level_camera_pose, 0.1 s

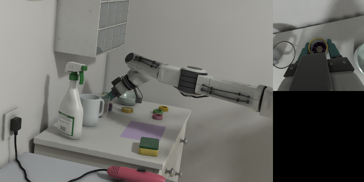R -76 533 1905, -69 71 17, 25 0 97, 59. Camera 576, 3 24 97, 99 -12 0
R481633726431571517525500597059

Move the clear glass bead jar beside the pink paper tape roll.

R481633726431571518525500597049
